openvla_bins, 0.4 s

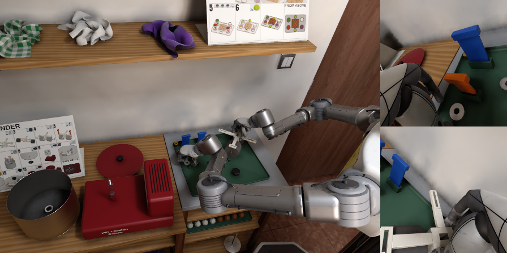R 256 52 1457, -11 75 65, -53 -60 60, 18, tips 15 28 133, 17 77 135, 7 48 68, -11 46 60. L -18 181 1380, -9 73 68, 91 33 -24, 21, tips 15 -25 122, 17 -76 124, 7 -47 81, -11 -43 71. Base. Camera 1915, 7 -73 -67

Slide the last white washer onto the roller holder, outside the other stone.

128 128 128 128 128 128 9 128 128 128 128 128 128 128 128 128 128 128 128 130 133 143 128 128 128 51 128 128 128 128 128 128 128 128 128 128 128 128 128 128 128
